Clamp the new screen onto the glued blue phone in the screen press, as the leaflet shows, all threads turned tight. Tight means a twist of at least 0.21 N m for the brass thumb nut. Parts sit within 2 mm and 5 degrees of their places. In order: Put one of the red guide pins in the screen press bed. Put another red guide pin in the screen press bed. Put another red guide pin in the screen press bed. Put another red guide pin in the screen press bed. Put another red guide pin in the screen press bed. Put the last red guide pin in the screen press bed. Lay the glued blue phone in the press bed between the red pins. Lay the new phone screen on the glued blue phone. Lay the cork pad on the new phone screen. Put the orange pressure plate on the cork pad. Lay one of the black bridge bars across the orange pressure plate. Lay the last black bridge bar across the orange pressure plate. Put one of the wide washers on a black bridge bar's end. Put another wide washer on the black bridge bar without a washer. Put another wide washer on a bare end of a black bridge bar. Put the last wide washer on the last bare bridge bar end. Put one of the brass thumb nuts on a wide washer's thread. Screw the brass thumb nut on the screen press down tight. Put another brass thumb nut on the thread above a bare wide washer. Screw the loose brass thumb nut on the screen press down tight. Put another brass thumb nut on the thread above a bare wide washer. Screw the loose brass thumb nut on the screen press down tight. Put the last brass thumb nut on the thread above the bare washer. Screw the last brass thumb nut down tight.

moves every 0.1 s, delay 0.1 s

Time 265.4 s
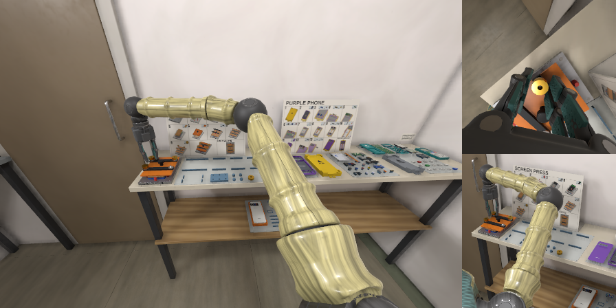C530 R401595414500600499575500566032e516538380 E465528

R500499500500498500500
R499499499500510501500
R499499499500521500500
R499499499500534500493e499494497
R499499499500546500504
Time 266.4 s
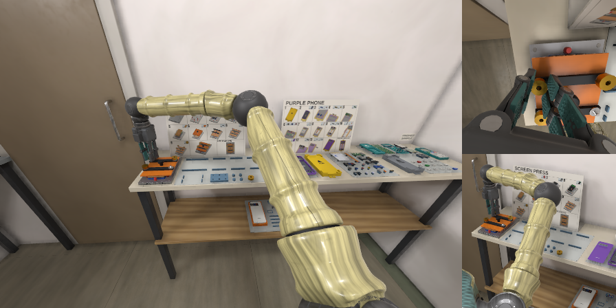C530 R401595414500600499592500461023e515532377 E465528

R499499499501552499500
R499499499500552500500e495485491
R499499499500553500500e495486491
R499498499500553499500
R499498499501553499500e494486490
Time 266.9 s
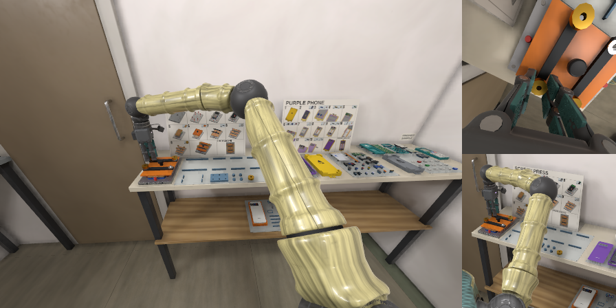C530 R401595414499600499519499402023e513524373 E465528

R499498499501553499500
R499498499501552500500
R499498499501553500500e492484487
R499498499501553500500
R500498499501553500500
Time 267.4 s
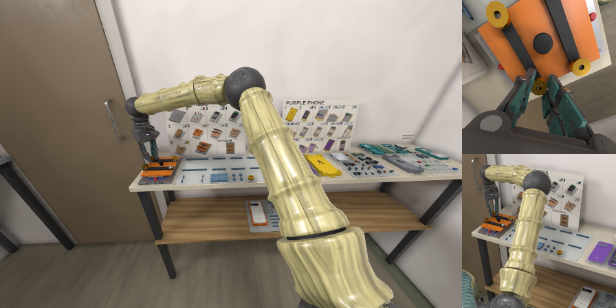C530 R401595414500600499428499431023e510516367 E465528

R500498499501553499500e489484485
R500498500501553499500
R500498500500553499500
R500498500500553499500e486486483
R500498499501552499500
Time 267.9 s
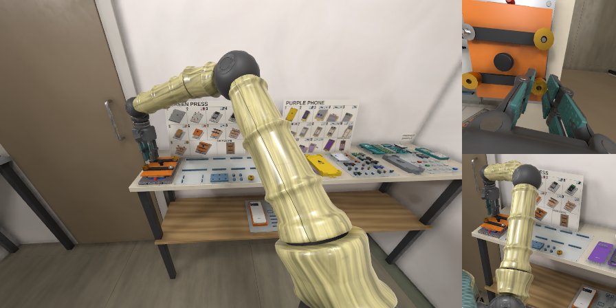C530 R401596414499600499403500523023e504508359 E465528

R500498500501553499500e484487481
R500497499501553499500
R500497500500552499500e482489480
R500497500500552499500
R500497500500553499500e480491479
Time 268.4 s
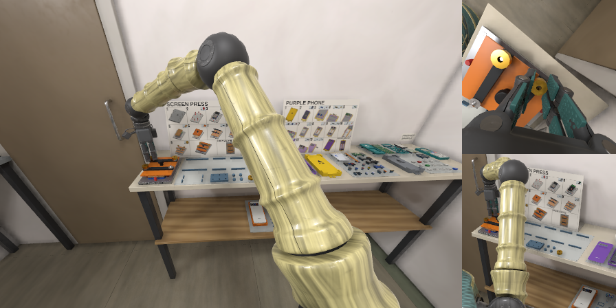C530 R401596414499600499466501594023e495501349 E465528

R500497499501552499500
R500497499501535499500e486495486
R500497499500514499500
hold
hold
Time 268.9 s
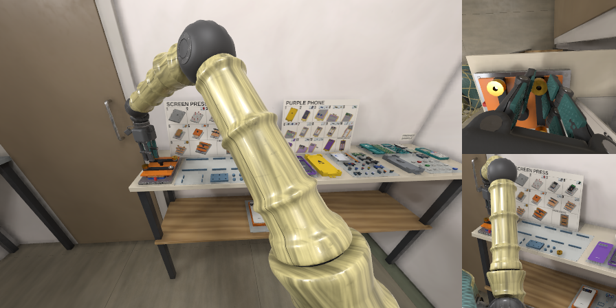C530 R401596414500600499526501596023e488498341 E465528

hold
R500497500500496500510
R500497500500489500509
R500498499500472500500
R500501499500455499500e516507518
R501501500500447500500
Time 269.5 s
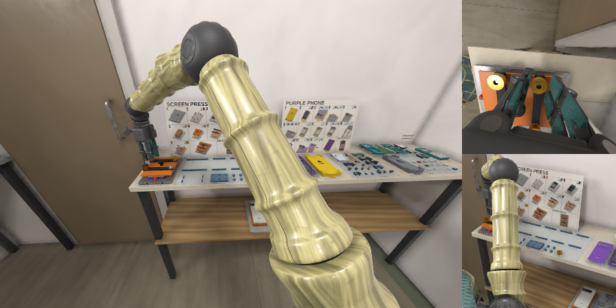C530 R401595414500600499506501600032e490499343 E465528

R501501500499445500500
R500501499499446500500e518513521
R499501500500446500500
R500500500500446500500e517514520
R499500499499446500500
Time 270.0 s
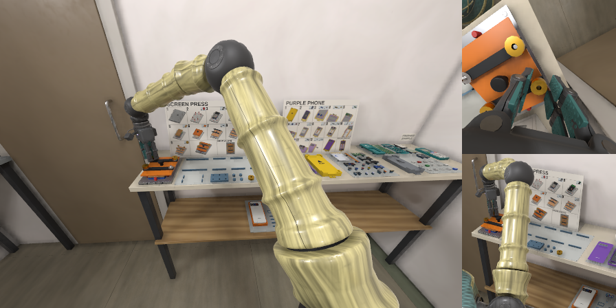C530 R401595414500600500419500559032e500504354 E465528

R500500500499446500500
R500501500499446500500e514516517
R500500499500446501500
R500500500500447501500
R499499499499446500500e510517515
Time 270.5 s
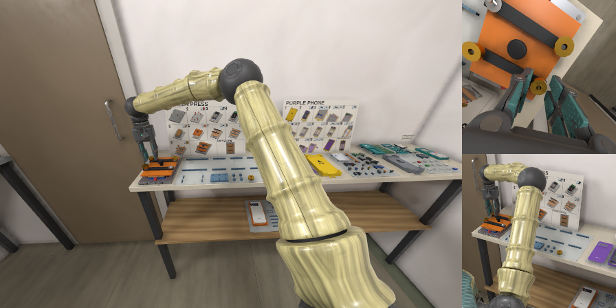C530 R401595414500600500408500461032e507512363 E465528

R499500499499446500500
R500502501500446500500e508517513
R500500499500446500500
R499499499500446500500e507516511
R499500499499446500500
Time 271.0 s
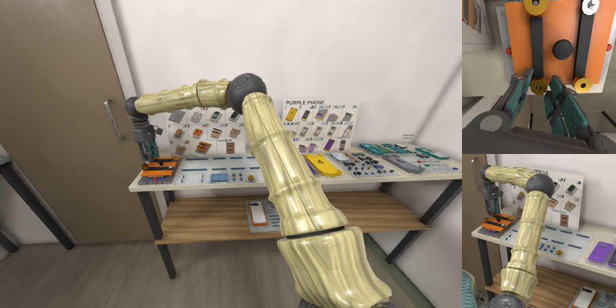C530 R401595414500600500484500401032e512521370 E465528

R500501500499446500500
R500500500500446500500e506515510
R500499499500446501500
R500501500499446500500
R500501500500446500500e502514507
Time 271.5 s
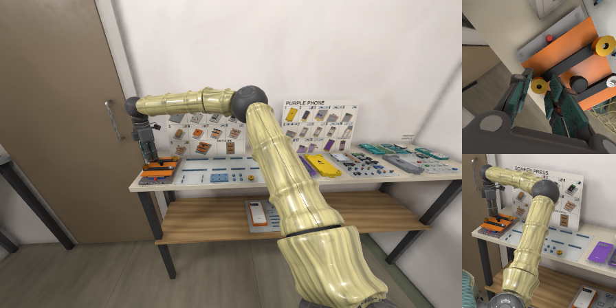C530 R401595414499600499576500435032e515529376 E465528

R499500499500446500500
R500499499499447500500e503514507
R500499499499449500500
R499501500500460500500
R500500500500473500485e501507503
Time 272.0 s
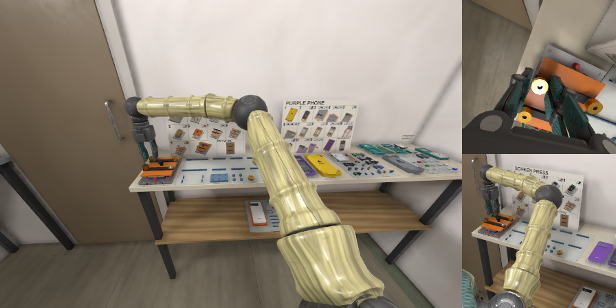C530 R401595414500600499598500519032e516536379 E465528

hold
R500500499500500501500
R499500499500512500500
R499500499500522500500
R499500499500535500493e498494497
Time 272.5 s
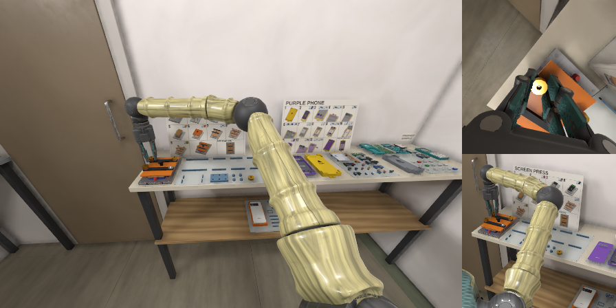C530 R401595414500600499590500543023e516537380 E465528

R499500499500546500504
R499500499500552500500
R499500499501552500500e498488494
R499500499501552500500
R499500499500552500500e497488493
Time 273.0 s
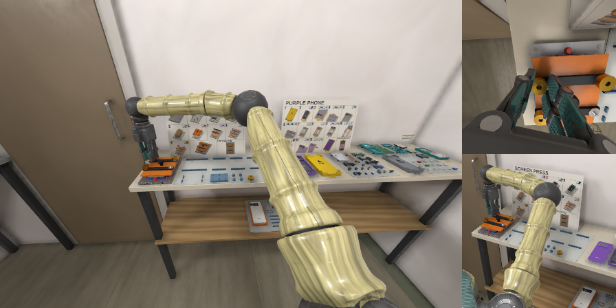C530 R401595414500600499593500464023e515531377 E465528

R499500499500553500500
R499500499500554500500e496486492
R499500499500554499500
R499500499500554499500e494486490
R499500499501555499500
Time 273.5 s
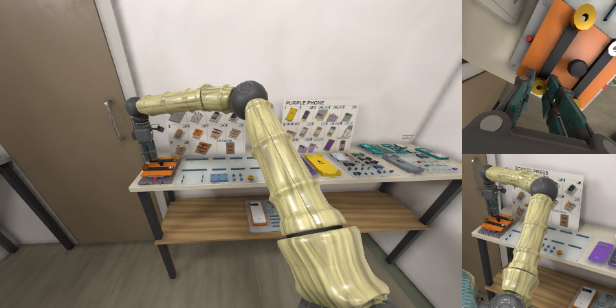C530 R401595414499600499521499402023e513524373 E465528

R499500499501555499500e493485489
R499500499501555499500
R500499499501555500500
R499499499501554500500e491484486
R500499499500555499500
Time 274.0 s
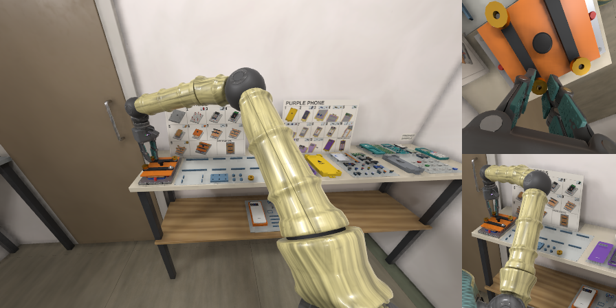C530 R401596414499600499427499432023e509516366 E465528

R499499499500555499500e488485484
R499499499501555499500
R499499499501554499500e486485482
R500499499500555499500
R500499499500555499500
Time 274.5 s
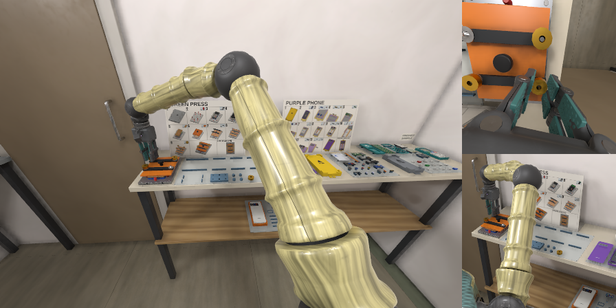C530 R401596414500600500404500527023e503508358 E465528

R500499499500554499500e483487481
R499499499500554499500
R500498499500554499500e481490480
R500498499501554499500
R500498499501554499500e480491478
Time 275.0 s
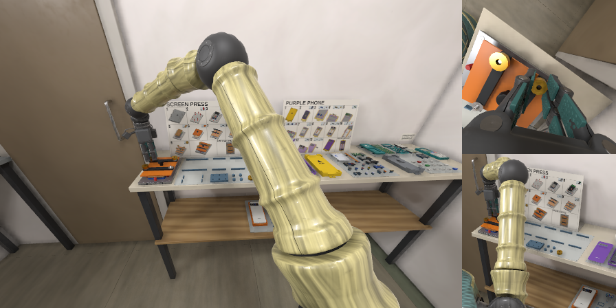C530 R401596414500600499473501596023e494501348 E465528

R500498499500541499500
R500498499500518499500
hold
hold
R500498499500496500510
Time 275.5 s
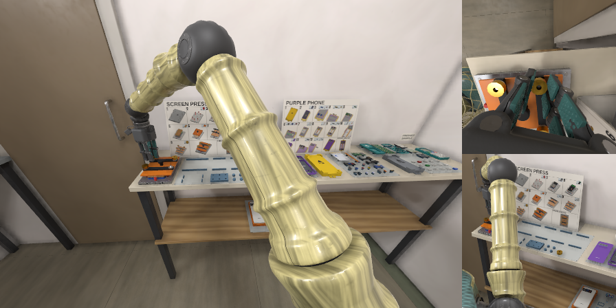C530 R401596414500600499529501596023e488498341 E465528

R500498499500489500509
R500498500500471500500
R500500500500454500500e517508519
R500501501500446500500
R500501500500445500500e520511523
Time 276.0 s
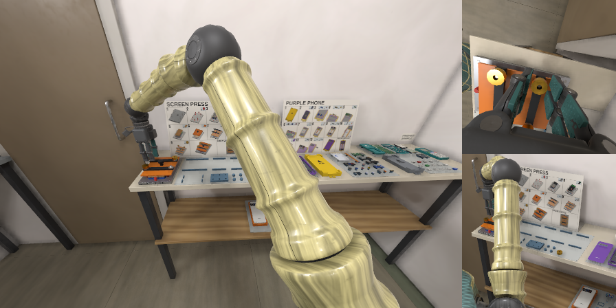C530 R401595414500600499489501599032e492500346 E465528

R500500499499445500500
R500500500499445500500
R500501500499445500500e517515520
R499500500500446501500
R500500500500445501500
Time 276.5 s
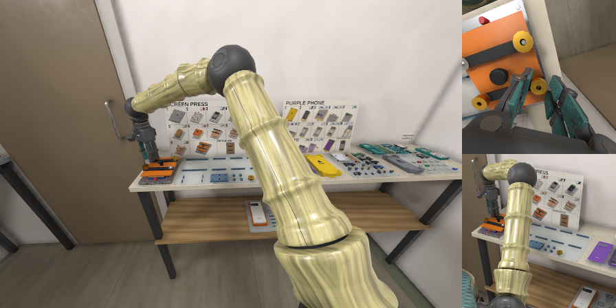C530 R401596414500600500409501542032e502507357 E465528

R500500499500445500500e513516517
R499500499499445500500
R500501500499445500500e511518516
R500500500500445500500
R500500499500446500500e509516514
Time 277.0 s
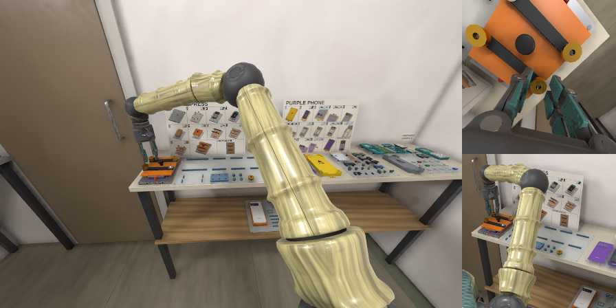C530 R401595414500600499418499443032e509515365 E465528

R500500499500445500500
R500501500499445500500e507517512
R500500500499445500500
R499500500500448500500e506515510
R499500499500459500500
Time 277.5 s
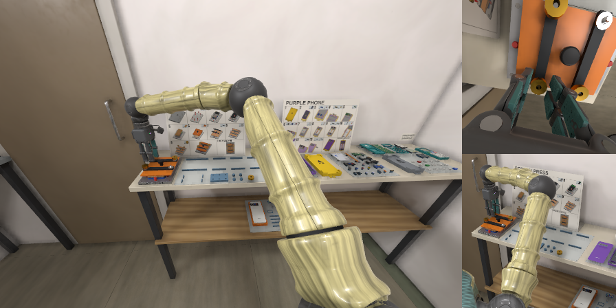C530 R401595414500600499506499400032e513523372 E465528

R500500499500474500485
hold
R500500499500501500500
R499500499500513500500
R499500499500523500500e498496497
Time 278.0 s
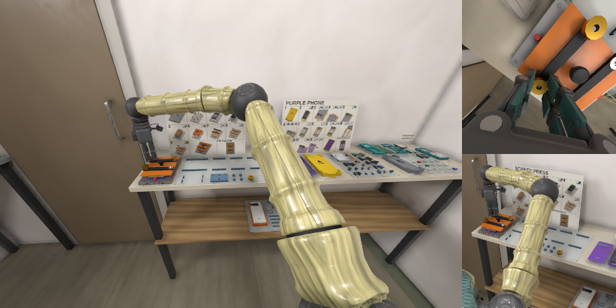C530 R401596414500600500545500411023e514526374 E465528

R499500499500535500493
R500500499500545500504
R500499499500550500500e495487491
R500499499500551500500
R500499499500550500500e493486490
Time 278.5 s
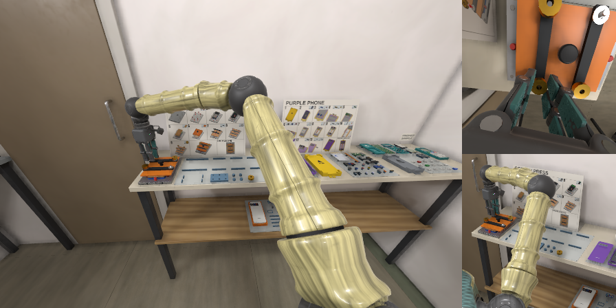C530 R401596414500600499479499402023e512521371 E465528

R500499499500550499500
R500499499500550499500e491486488
R499499499501550499500
R500499499501550499500e490486486
R500499499501550499500
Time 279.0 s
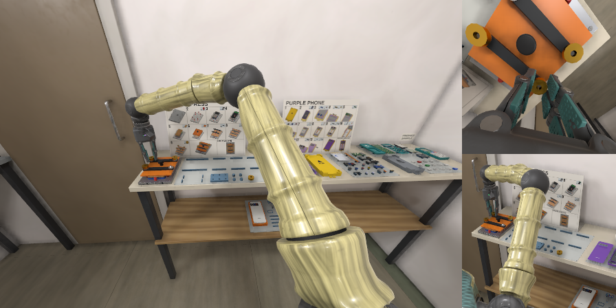C530 R401596414499600499409499459023e508513364 E465528

R500499499500550499500
R500499499500549499500e487487484
R499499499500549499500
R500499499500550499500e485487483
R499499499501550499500
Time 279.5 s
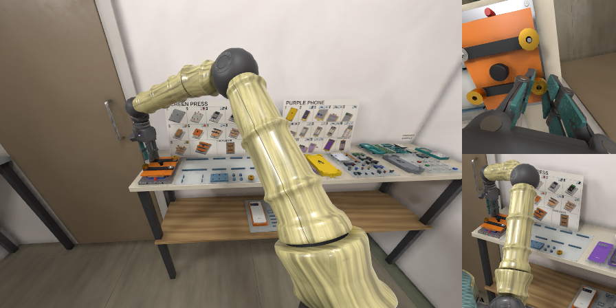C530 R401596414500600499413500549023e501506356 E465528

R500498499501550499500e484489482
R500498499500550499500
R500498499500547500500
R500498499500529500500
R499498499500510499500
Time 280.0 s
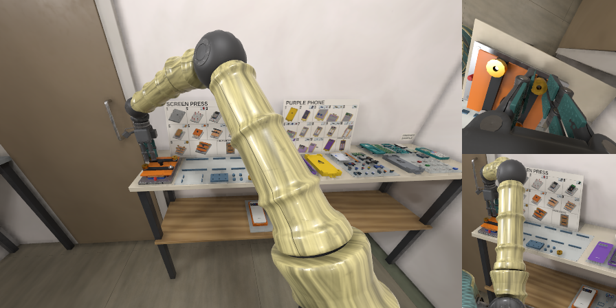C530 R401596414500600499487501599023e493500346 E465528

hold
hold
R500498499500496500510
R500498499500489500509e507502506
R500498499500471500500
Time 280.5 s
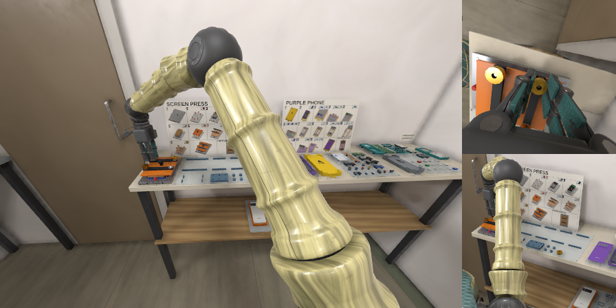C530 R401596414500600499494501600023e492500345 E465528

R500500501500454500500
R500502501500446501500e519512522
R500501500499446501500
R501500500499445500500e518514521
R499500499500445500500
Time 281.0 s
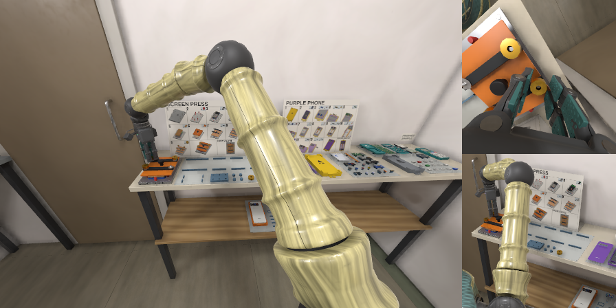C530 R401596414500600499424500565032e500505354 E465528

R499500499500446500500e515515518
R500500499500445500500
R500500500499445500500
R500500500499445500500e511517516
R499500500499445500500
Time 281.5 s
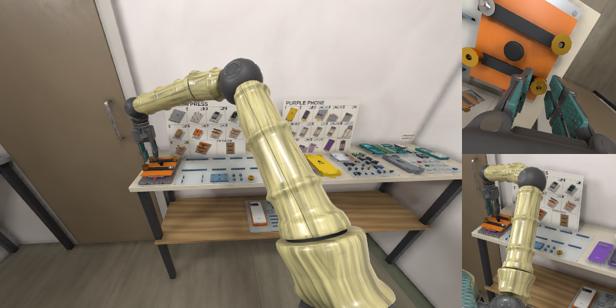C530 R401596413500600500405500468032e507512363 E465528

R500501500499446500500e510517514
R500500499500445501500
R500500499500445501500e509516512
R500500500500445500500
R499501500500446500500e505517511
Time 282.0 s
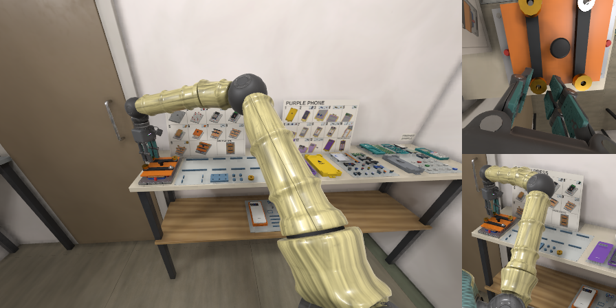C530 R401595414499600500479500402032e512521371 E465528

R499500499499446500500
R500500499499448500500
R500500500500460500500e503511507
R500500499500473500480
hold
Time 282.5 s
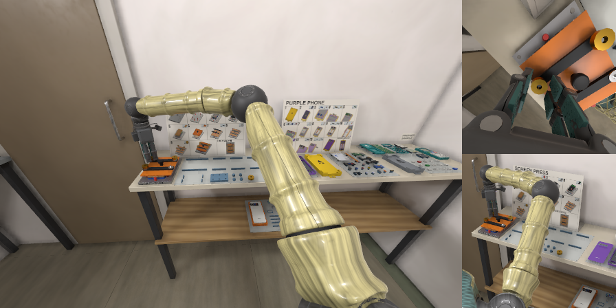C530 R401596414500600499566500425032e515529376 E465528

R500499500500500500500
R500500500500512500500
R500500500500522500500
R500499499500533500500e498492495
R499499499501543500500
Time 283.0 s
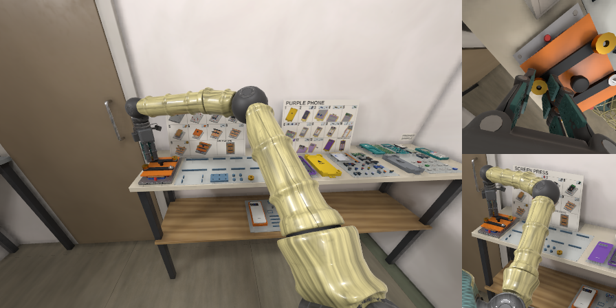C530 R401596414500600499562499421023e514528375 E465528

R499499499501548500500e495487492
R499499499500547499500
R499499499500536500500
R500499499500523500500e498494496
R500499499500517500500
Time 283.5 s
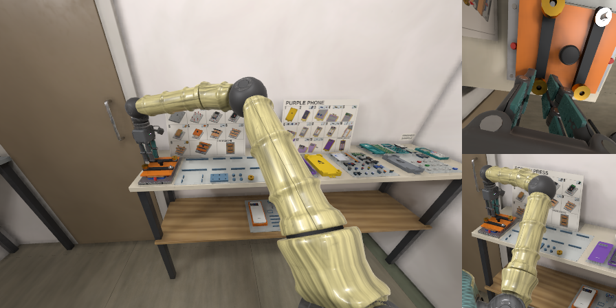C530 R401596414499600499487499401023e512522371 E465528

R499499499500515500500
R499499499500514499500
R499499499501515499500e498497498
R499499499501515500500
R500499499500515500500
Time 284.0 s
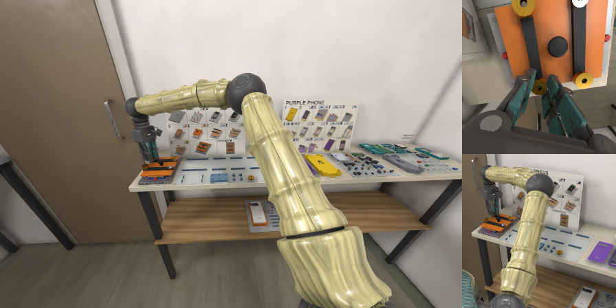C530 R401596414500600499459499409023e511520370 E465528

R500499499500516500500
R499499499500516500500
R499499499500512500500
R499499499500508500500
R499499499500506500500
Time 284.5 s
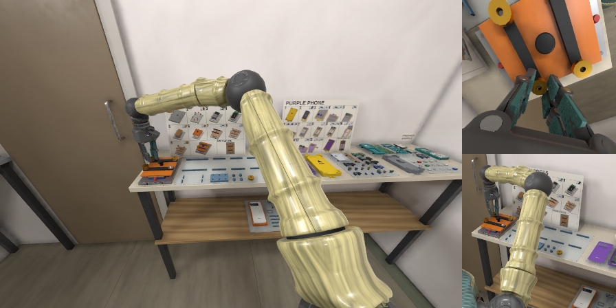C530 R401596414500600499437499422023e510518368 E465528

R499499499500506500500
R499499499500507500500
R499499499500507500500
R500500499500500500500
hold
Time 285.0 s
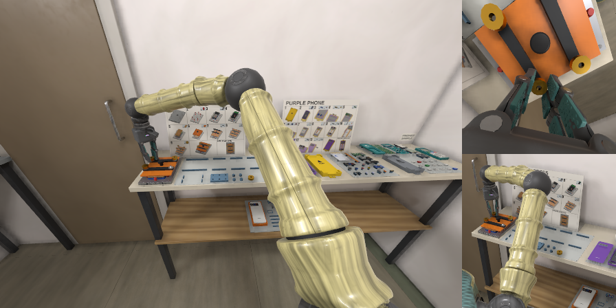C530 R401596414500600499430500428023e510517367 E465528

hold
hold
hold
R500500499500499500510
hold
hold
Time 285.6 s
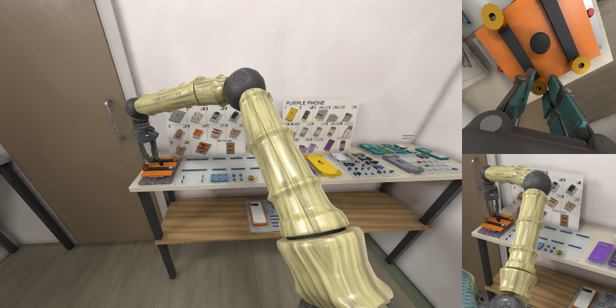C530 R401596414500600500431500427032e510517367 E465528

hold
R500499500
R500495500
R500489500
R506481499
R513476497500502500500
